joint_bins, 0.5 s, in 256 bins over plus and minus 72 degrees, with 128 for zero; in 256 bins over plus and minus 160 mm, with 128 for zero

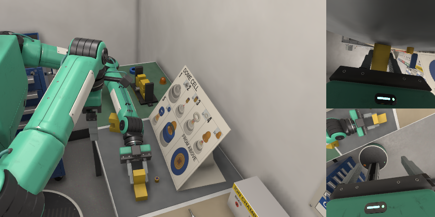R joints 118 53 -86 122 -61 103 -107, 421 -222 314, 0 0 -100, 0 -100 0, 110. L joints 70 14 -92 91 92 -19 156, 549 -217 35, 6 -91 -41, 100 7 0, 40. Torso joints 632. Camera 483 -848 834, 16 78 -60, 99 -15 7

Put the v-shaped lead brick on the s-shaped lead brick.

128 128 128 128 128 128 128 255 136 133 145 115 168 56 68 0 128
